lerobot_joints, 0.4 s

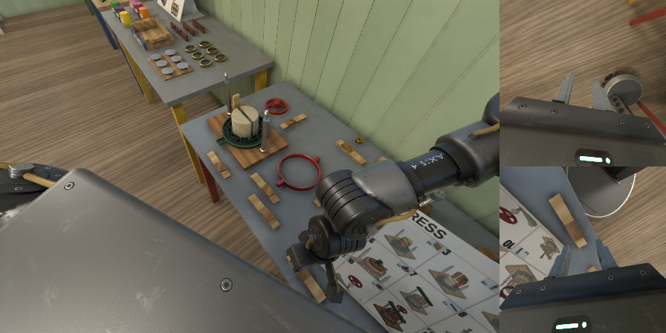R joints 94 -6 -119 130 -59 -14 -6, 270 -35 106, -7 5 -100, -72 69 9, 46. L joints 48 131 -82 77 -65 32 78, -5 814 313, 7 5 -100, 54 -84 0, 34. Torso joints 738. Base. Camera 114 34 683, 50 27 -82, 47 -88 0
{"right_j1.pos": 93.7, "right_j2.pos": -6.1, "right_j3.pos": -119.2, "right_j4.pos": 130.4, "right_j5.pos": -59.3, "right_j6.pos": -14.3, "right_j7.pos": -5.7, "right_grip.pos": 42, "left_j1.pos": 48.3, "left_j2.pos": 131.1, "left_j3.pos": -82.3, "left_j4.pos": 76.6, "left_j5.pos": -65.0, "left_j6.pos": 32.0, "left_j7.pos": 78.2, "left_grip.pos": 31, "t1.pos": 738.2, "forward.pos": 0.0, "left.pos": 0.0, "turn_left.pos": 0.0}

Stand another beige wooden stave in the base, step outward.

{"right_j1.pos": 91.7, "right_j2.pos": -8.5, "right_j3.pos": -124.3, "right_j4.pos": 133.1, "right_j5.pos": -62.0, "right_j6.pos": -21.6, "right_j7.pos": -16.2, "right_grip.pos": 42, "left_j1.pos": 48.3, "left_j2.pos": 131.1, "left_j3.pos": -82.4, "left_j4.pos": 76.7, "left_j5.pos": -64.8, "left_j6.pos": 32.1, "left_j7.pos": 78.3, "left_grip.pos": 31, "t1.pos": 738.3, "forward.pos": 0.0, "left.pos": 0.0, "turn_left.pos": 0.0}
